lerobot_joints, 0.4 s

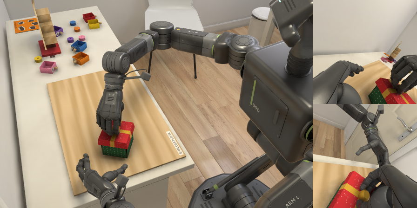R joints 86 55 -72 99 96 -65 -17, 523 -203 913, 0 -1 -100, 53 85 -1, 20, tips 15 29 124, 21 63 125, 3 65 126, -13 58 122, -27 61 109. L joints 69 11 -58 51 127 -52 -7, 597 -94 894, -47 -82 -34, -84 53 -11, 96, tips 15 18 120, 21 -110 122, 4 -112 122, -13 -112 119, -28 -110 98. Torso joints 215. Base. Camera 656 468 1664, -28 -67 -69, -93 37 1
{"right_j1.pos": 86.2, "right_j2.pos": 55.3, "right_j3.pos": -71.8, "right_j4.pos": 98.7, "right_j5.pos": 95.7, "right_j6.pos": -64.9, "right_j7.pos": -17.3, "right_grip.pos": 21, "right_thumb_x.pos": 14.9, "right_thumb_y.pos": 29.1, "right_thumb_z.pos": 124.2, "right_index_x.pos": 21.4, "right_index_y.pos": 63.5, "right_index_z.pos": 125.0, "right_middle_x.pos": 3.5, "right_middle_y.pos": 64.7, "right_middle_z.pos": 125.5, "right_ring_x.pos": -12.6, "right_ring_y.pos": 58.2, "right_ring_z.pos": 121.9, "right_little_x.pos": -26.9, "right_little_y.pos": 60.9, "right_little_z.pos": 109.4, "left_j1.pos": 68.6, "left_j2.pos": 11.1, "left_j3.pos": -58.0, "left_j4.pos": 50.9, "left_j5.pos": 127.1, "left_j6.pos": -51.7, "left_j7.pos": -7.0, "left_grip.pos": 100, "left_thumb_x.pos": 15.3, "left_thumb_y.pos": 18.1, "left_thumb_z.pos": 119.8, "left_index_x.pos": 21.1, "left_index_y.pos": -110.3, "left_index_z.pos": 122.3, "left_middle_x.pos": 4.3, "left_middle_y.pos": -112.2, "left_middle_z.pos": 122.3, "left_ring_x.pos": -12.6, "left_ring_y.pos": -112.4, "left_ring_z.pos": 118.5, "left_little_x.pos": -28.1, "left_little_y.pos": -109.9, "left_little_z.pos": 98.5, "t1.pos": 214.9, "forward.pos": 0.0, "left.pos": 0.0, "turn_left.pos": 0.0}

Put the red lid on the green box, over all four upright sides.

{"right_j1.pos": 90.6, "right_j2.pos": 55.0, "right_j3.pos": -71.3, "right_j4.pos": 98.0, "right_j5.pos": 98.3, "right_j6.pos": -68.6, "right_j7.pos": -16.4, "right_grip.pos": 49, "right_thumb_x.pos": 14.8, "right_thumb_y.pos": 14.9, "right_thumb_z.pos": 124.2, "right_index_x.pos": 21.4, "right_index_y.pos": 78.4, "right_index_z.pos": 125.0, "right_middle_x.pos": 3.5, "right_middle_y.pos": 79.0, "right_middle_z.pos": 125.5, "right_ring_x.pos": -12.6, "right_ring_y.pos": 79.9, "right_ring_z.pos": 121.9, "right_little_x.pos": -27.4, "right_little_y.pos": 77.6, "right_little_z.pos": 110.0, "left_j1.pos": 68.5, "left_j2.pos": 11.1, "left_j3.pos": -58.0, "left_j4.pos": 50.8, "left_j5.pos": 127.2, "left_j6.pos": -51.7, "left_j7.pos": -7.1, "left_grip.pos": 100, "left_thumb_x.pos": 15.5, "left_thumb_y.pos": 18.7, "left_thumb_z.pos": 119.4, "left_index_x.pos": 21.5, "left_index_y.pos": -114.3, "left_index_z.pos": 119.8, "left_middle_x.pos": 4.3, "left_middle_y.pos": -112.3, "left_middle_z.pos": 122.3, "left_ring_x.pos": -12.6, "left_ring_y.pos": -112.5, "left_ring_z.pos": 118.5, "left_little_x.pos": -28.4, "left_little_y.pos": -109.6, "left_little_z.pos": 98.8, "t1.pos": 215.7, "forward.pos": 0.1, "left.pos": 0.0, "turn_left.pos": 0.0}
